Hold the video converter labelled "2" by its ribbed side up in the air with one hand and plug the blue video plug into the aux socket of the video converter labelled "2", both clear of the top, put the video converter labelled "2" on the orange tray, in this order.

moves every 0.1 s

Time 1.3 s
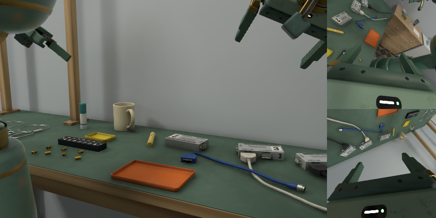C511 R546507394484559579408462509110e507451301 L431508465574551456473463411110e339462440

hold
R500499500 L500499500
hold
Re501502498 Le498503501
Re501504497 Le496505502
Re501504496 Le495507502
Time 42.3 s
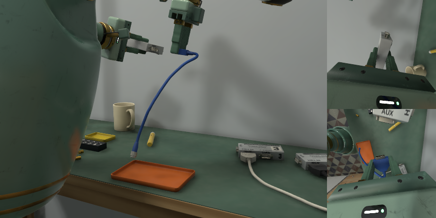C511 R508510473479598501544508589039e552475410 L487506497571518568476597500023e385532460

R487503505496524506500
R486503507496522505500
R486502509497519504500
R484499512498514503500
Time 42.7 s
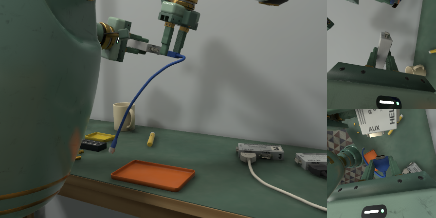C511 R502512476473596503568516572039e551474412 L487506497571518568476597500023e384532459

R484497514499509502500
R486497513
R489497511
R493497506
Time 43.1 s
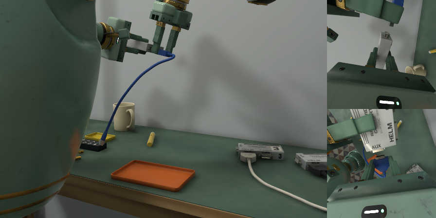C511 R497511481473596504572518568039e547474417 L487506497571518568476597500023e384532459

hold
hold
hold
hold
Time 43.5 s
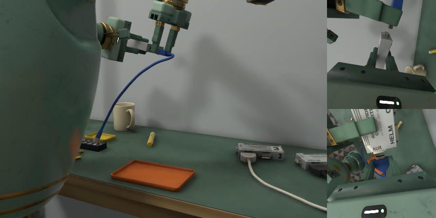C511 R497511481473596504571518568039e547473418 L487506497571518568476597500023e384532459

hold
hold
hold
hold
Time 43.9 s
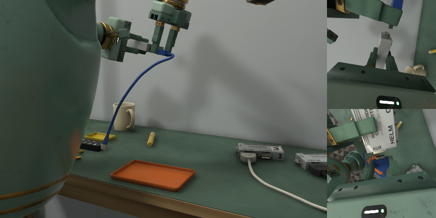C511 R497511481473596504571518568039e547473418 L487506497571518568476597500023e384532459

hold
hold
hold
hold
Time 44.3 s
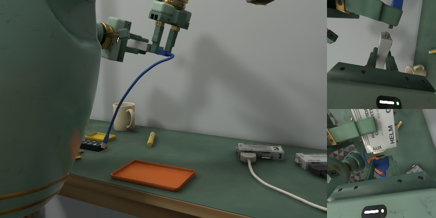C511 R497511481473596504571518568039e547473418 L487506497571518568476597500023e384532459

hold
hold
hold
hold
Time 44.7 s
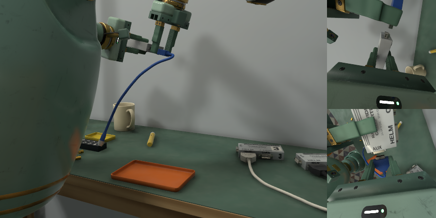C511 R497511481473596504571518568039e547473418 L487506497571518568476597500023e384532459

hold
hold
hold
hold
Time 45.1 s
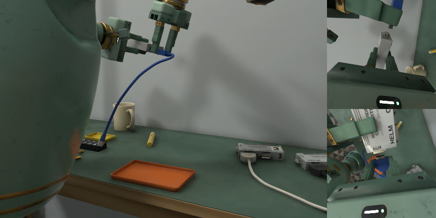C511 R497511481473596504571518568039e547473418 L487506497571518568476597500023e384532459

hold
hold
hold
R498498502499500499500
R497497504
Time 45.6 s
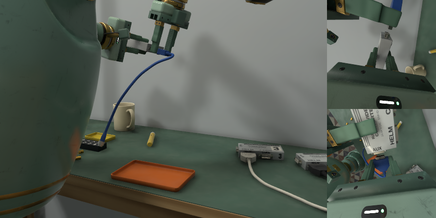C511 R496510482473596503571518568039e546473418 L487506497571518568476597500023e384532459

R497497503499500499500
R499498501500500499500
hold
hold
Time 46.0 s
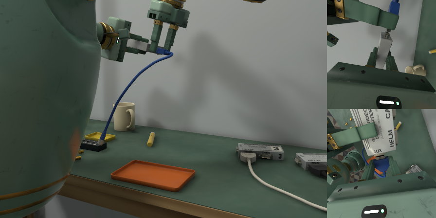C511 R496510483474597503572517568039e545472420 L487506497571518568476597500023e384532459

R499499499
hold
hold
hold
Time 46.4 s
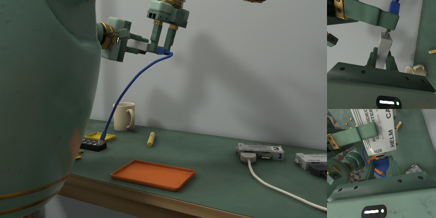C511 R496510483474597503572517568039e545472420 L487506497571518568476597500023e384532459

hold
hold
hold
hold
hold
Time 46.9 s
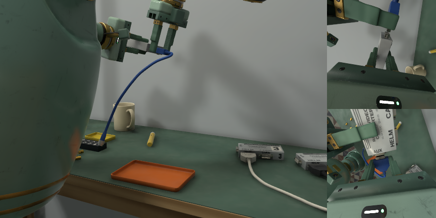C511 R496510483474597503572517568039e545472420 L487506497571518568476597500023e384532459

R498499501
R497499503
R497498503
R497498503
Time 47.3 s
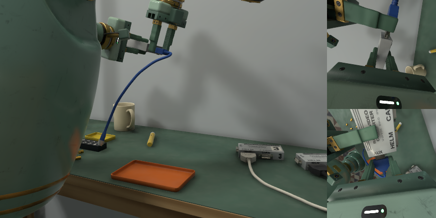C511 R495510484474597503572517568039e545472421 L487506497571518568475597500023e385532459

R497498503
R496499503
hold
hold
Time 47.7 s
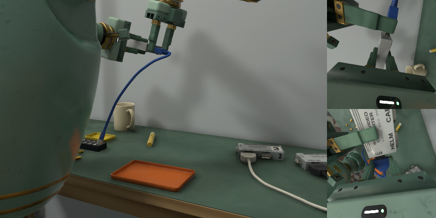C511 R495510485475597503572517568039e544472422 L486506497571518569475597500023e384532460

hold
hold
hold
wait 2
R497498502
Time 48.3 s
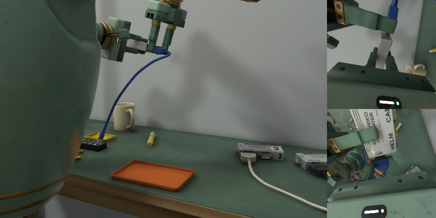C511 R495510485475597503572517568039e544472422 L486506497571518569475597500023e384532460

R495498504
R494498505
R494498505
R494497505
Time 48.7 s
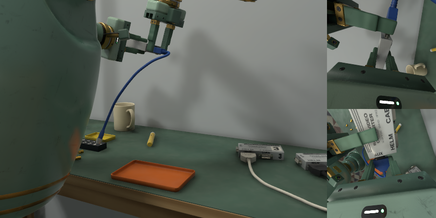C511 R494510486475597502572517568039e542471423 L486506498570517569475597501023e384532460

R493497505
R492497506
R492497506
hold
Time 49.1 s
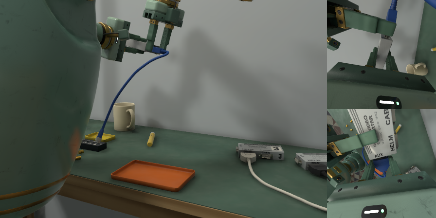C511 R493509487476597501571517568039e541471424 L485505499569517570475597501023e384533460

hold
R493497503
R494498503
R496498500
R498499498
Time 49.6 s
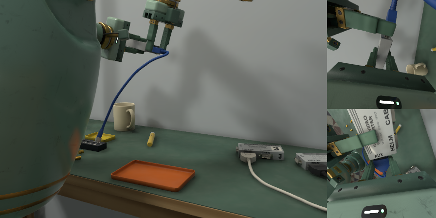C511 R493509487475597502572517568039e541471424 L485505499570517570475597501023e384533460

R500499496
R501499495
R502500495
R502500495
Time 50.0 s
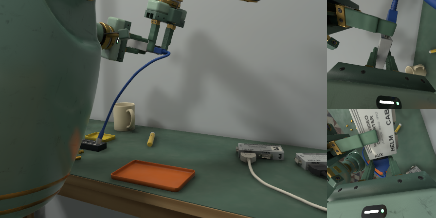C511 R494510485474597503572517567039e544472422 L487506497571518568476597500023e384533459

R502500497
hold
hold
hold
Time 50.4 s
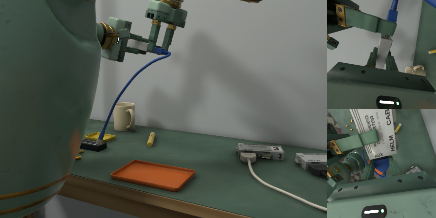C511 R495510484474597503572517568039e544472421 L487506496572518568476597500023e385533459

hold
hold
hold
hold
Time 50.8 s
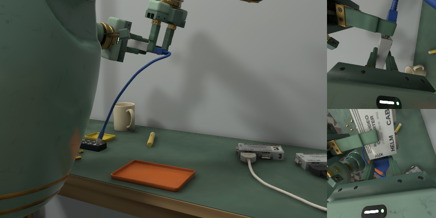C511 R495510484474597503572517568039e544472421 L487506496572518568476597500023e385533459

R500499499500500500523
hold
hold
R500500499
hold
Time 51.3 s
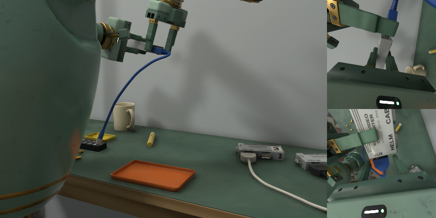C511 R495510484474596503572517568062e544472421 L487506497571518568476597500023e384532460

R501494499
R503484499500500500530
R503474502
R500467508501500501500
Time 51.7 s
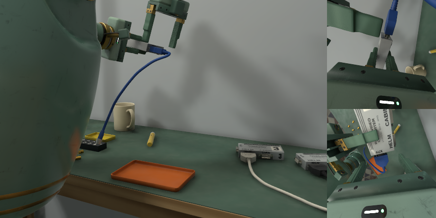C511 R496502485474596503572517568092e544468421 L487506497571518568476597500023e384532460

R490471520502500502500
R477481533504501503500
R468490542505502504500
R465492544506502505500
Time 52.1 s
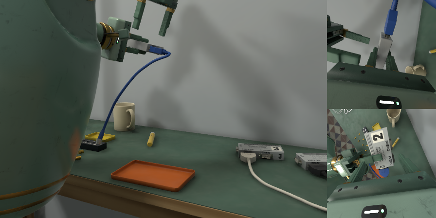C511 R488495497470595508572517567092e534464430 L487506497571518568476597500023e384533459

R469499537505502504500
R475508526504501503500
R482517516503501502500
R487523508
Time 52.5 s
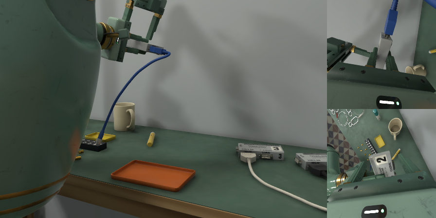C511 R478498509466593512572518567092e523466437 L487506497571518568476597500023e384533459

R490523504
R492517502
R495510501
hold
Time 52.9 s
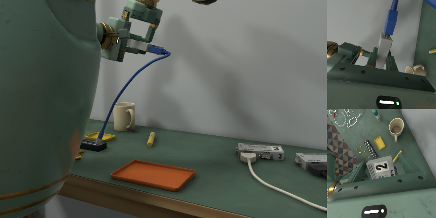C511 R475506510465593513572517567092e522471438 L487506497571518568476597500023e384532459

hold
hold
R500499499500500500460
R500499499500500500460
R500499499500500500460
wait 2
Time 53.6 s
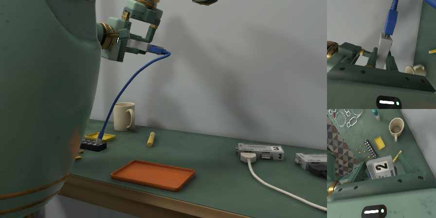C511 R475506510465593513572518567092e522471438 L487506497571518568476597500023e384532459

hold
R500500500500500499460
R500500500501500499490
R501500500501500500490
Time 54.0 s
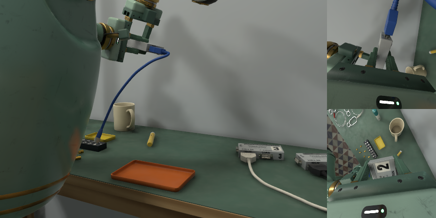C511 R474506510465593513572517567064e522471438 L487506497572517567476597501023e384532460

R501500500500500500490
hold
hold
hold
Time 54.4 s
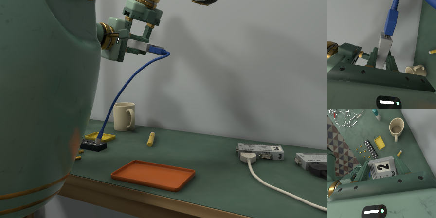C511 R474506510465593513572518567064e522471438 L487506497572518567476597500023e384532460

hold
hold
hold
hold
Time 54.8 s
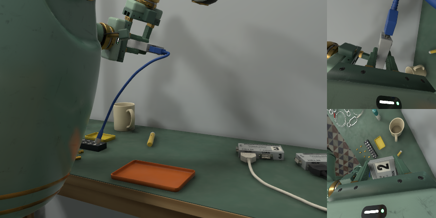C511 R474506510465593513572518567064e522471438 L487506497572518567476597500023e384532460

hold
hold
hold
hold
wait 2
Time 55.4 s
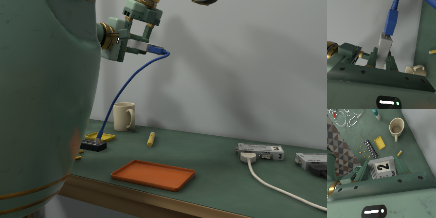C511 R474506510465593513572518567064e522471438 L487506497572518567476597500023e384532460

hold
L500499499500500500500
hold
hold
L499499499
L500499499
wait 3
R499499499 L499499499500500500524
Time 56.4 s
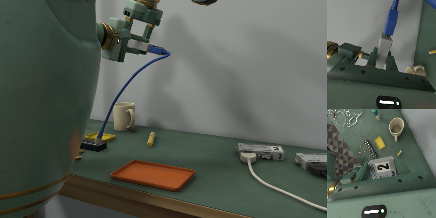C511 R475506510465593513572518567064e522471438 L487506497572518567476597500023e385532460

hold
hold
hold
L499500499
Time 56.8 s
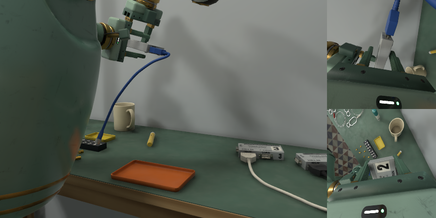C511 R475506510465593513572517567064e522471438 L487506497572518567476597500047e384532460

L493498493
L485495486
L476493478e488509491
L470492474e484510490
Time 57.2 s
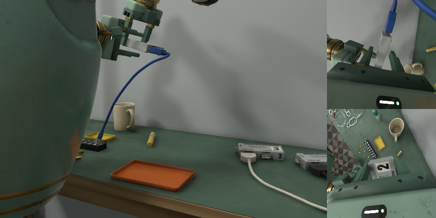C511 R475506510465593513572517567064e522471438 L483505493572518567476597500047e381535457

L463491482e477508493
R501498498 L459490494e470503498
R508497491500499499500 L460490504e467498503
R517495482500498498500 L466492509e468494506
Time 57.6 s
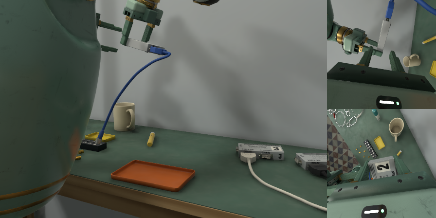C511 R475506510465593514572517567064e524471437 L468501488572518567476597500047e370537456

R529493469500497498500 L476494508e475494505
R537492460500496498500 L484496505e484495503
R542492454500495497500 L492498502
R541493452499494496500
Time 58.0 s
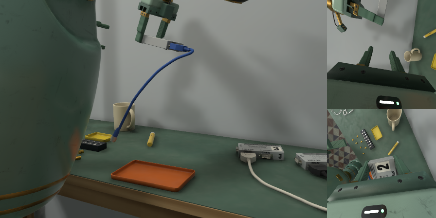C511 R490503494468594514569513571064e540471425 L458499491572518567476597500047e362535458

R538499450499494496500
R533506448499493496500
R526516446499492495500
R519524446499492495500
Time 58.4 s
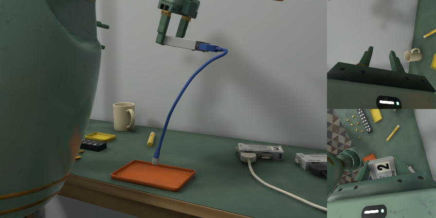C511 R502504477472595513564509576064e554473407 L458499491572518567476597500047e362535458

R509533448499492495500
R500539452499492495500
R490544459499492495500 L499499500
R483546466499493496500
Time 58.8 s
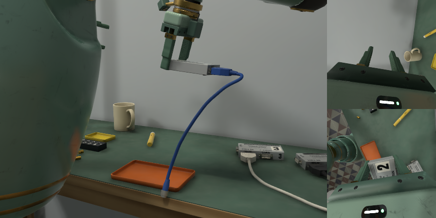C511 R505519456477597511556504583064e560480392 L458499491572518567476597500047e362535458

R477547473499494496500
R474546477500495497500
R472545481500495497500
R471544484500496497500
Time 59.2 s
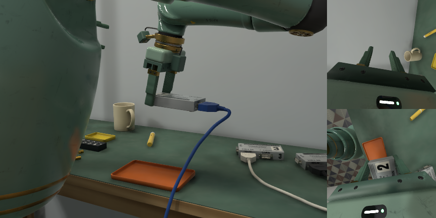C511 R496539446481598509549501587064e558490392 L458499491572518567476597500047e362535458

R472542487500497497500
R475541489500497498500
R478539492
R481537494499499499500
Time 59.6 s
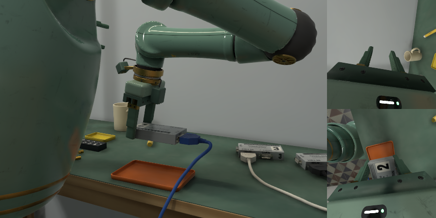C511 R483559441483598508544500590064e553502396 L458499491572518567476597500047e362535458

R484535496
R486533498500500499500
R489526499
R493518499500500499500
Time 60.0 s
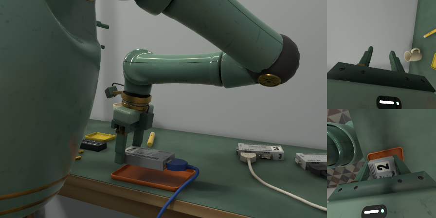C511 R478572440484598508544500590064e547512398 L458499491572518567476597500047e362535458

R497509499
hold
hold
hold
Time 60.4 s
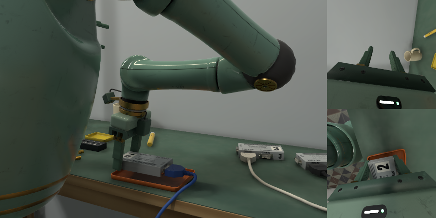C511 R476575440484598508544500590064e546513398 L458499491572518567476597500047e362535458

hold
hold
hold
hold
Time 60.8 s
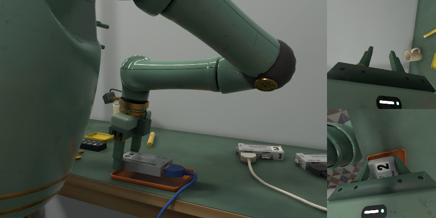C511 R476575440484598508544500590064e546513398 L458499491572518567476597500047e362535458

hold
hold
hold
hold
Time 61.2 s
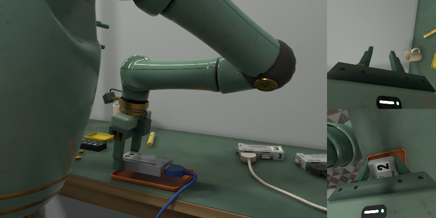C511 R476575440484598508544500590064e546513398 L458499491572518567476597500047e362535458

hold
hold
hold
hold
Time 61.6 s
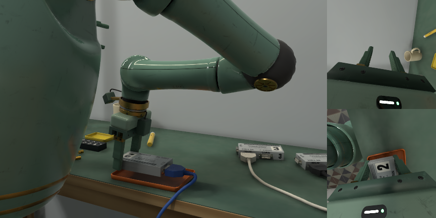C511 R476575440484598508544500590064e546513398 L458499491572518567476597500047e362535458

hold
hold
hold
hold
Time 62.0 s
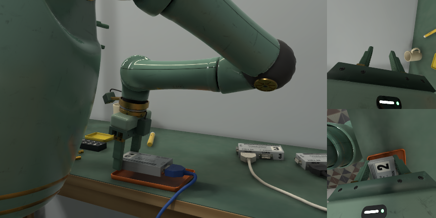C511 R476575440484598508544500590064e546513398 L458499491572518567476597500047e362535458

hold
hold
hold
hold
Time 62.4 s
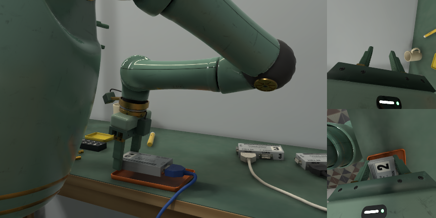C511 R476575440484598508544500590064e546513398 L458499491572518567476597500047e362535458

hold
hold
R500499500
R501501502
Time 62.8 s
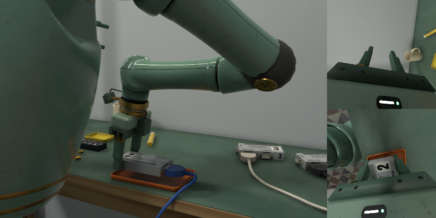C511 R476575440484598508544500590064e546513398 L458499491572518567476597500047e362535458

R502502503499499499500
R502502504
R501502504
R501503504500500499500
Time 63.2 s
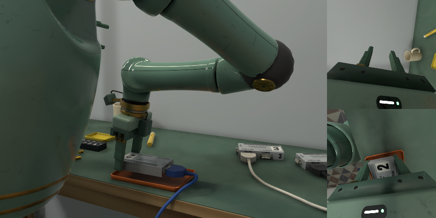C511 R477576441484599507543500590064e546513399 L458499491572518567476597500047e362535458

R502503503
R501503501
R500504500500499499500
R500504500
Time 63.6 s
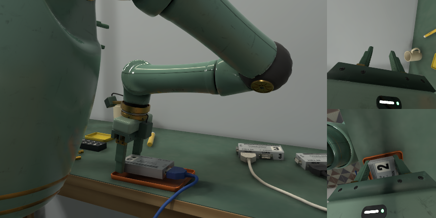C511 R477578442485599507543500590064e545514399 L458499491572518567476597500047e362535458

R500504500
R500504500
R500505500
R500504500
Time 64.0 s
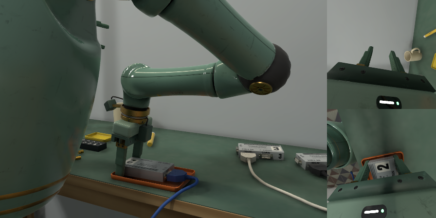C511 R477580442486599507543500590064e545515399 L458499491572518567476597500047e362535458

R500499499
hold
hold
hold
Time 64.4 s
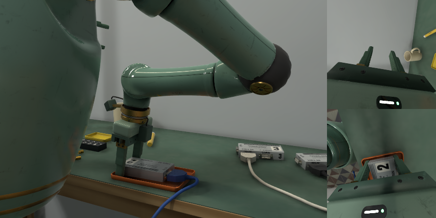C511 R477580442486599507543500590064e545515399 L458499491572518567476597500047e362535458

hold
R500499500
hold
hold
